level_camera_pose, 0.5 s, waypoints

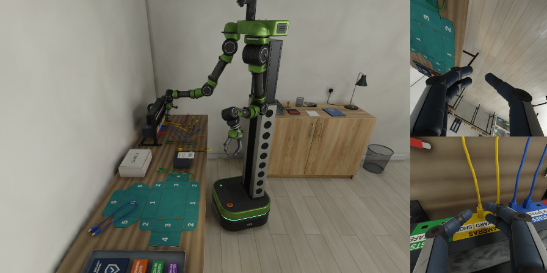R -355 815 1931, -17 97 -19, 1 -19 -98, 23, tips 0 -20 145, 12 20 146, -12 19 146. L 152 716 1152, -24 88 -41, 93 33 17, 22, tips 0 20 146, 12 -19 147, -12 -19 147. Base. Camera 1706, 0 46 89, 100 1 0
R411704733483597481501481402023t500500500i500500500m500500500 L538679538476588459593533517022t500500500i500500500m500500500 B500500500

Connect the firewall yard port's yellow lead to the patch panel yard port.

R432699743461591488445466423023
